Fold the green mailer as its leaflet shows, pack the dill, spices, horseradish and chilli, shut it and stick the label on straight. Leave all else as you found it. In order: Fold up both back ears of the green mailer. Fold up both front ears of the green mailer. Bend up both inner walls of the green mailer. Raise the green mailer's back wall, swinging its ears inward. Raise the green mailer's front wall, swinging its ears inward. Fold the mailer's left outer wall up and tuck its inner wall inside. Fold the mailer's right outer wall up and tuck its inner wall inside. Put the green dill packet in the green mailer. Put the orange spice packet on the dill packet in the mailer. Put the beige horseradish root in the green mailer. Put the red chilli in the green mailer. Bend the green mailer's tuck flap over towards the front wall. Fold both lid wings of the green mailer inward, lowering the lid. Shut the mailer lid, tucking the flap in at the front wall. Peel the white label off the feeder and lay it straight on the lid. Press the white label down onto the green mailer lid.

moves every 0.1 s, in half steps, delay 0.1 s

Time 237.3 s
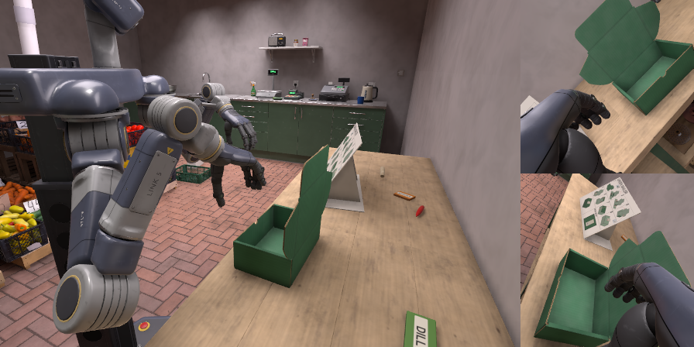C520 R492566400511598514563482576076t515501624i521592625m504592625r487592621l472593608e448583336 L482567501514598488424519563075t515498625i521409626m504409625r488408622l473407608e421585552

B502490522
hold
hold
hold
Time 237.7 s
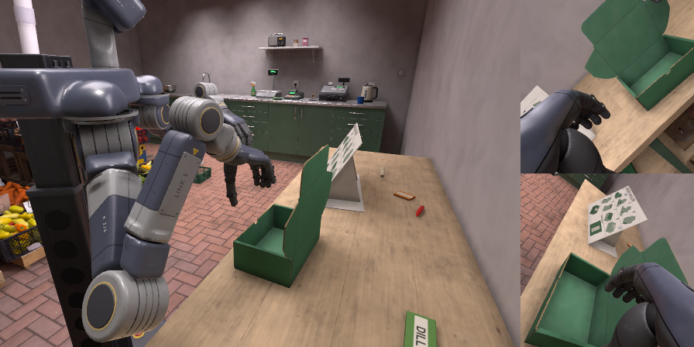C520 R495566402510598514559482579076t515501624i521592625m504592625r487592621l472593608e453583336 L479567502515598489421519558075t515498625i521409626m504409625r488408622l473407608e418585550

hold
hold
R499456496e524446470
R498410498e542394447
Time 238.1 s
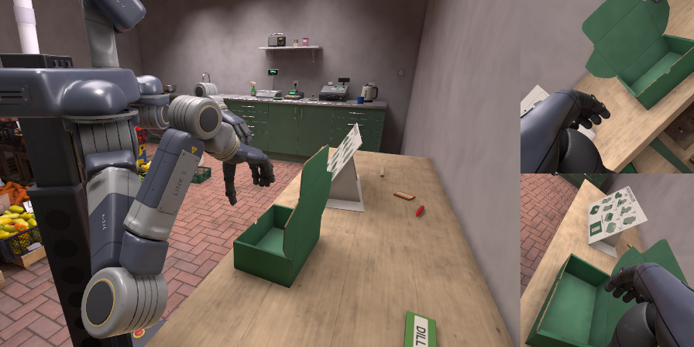C520 R495565402510598514559483579076t515501624i521592625m504592625r487592621l472593608e454578333 L479567502515598489421519559075t515498625i521409626m504409625r488408622l473407608e418585550

R500400500500502500500e546388457
R506410499500504500500t500497500i500503500m500503500r500504500l500503499e541406477
R518426491500510502500
R532444481500516502500
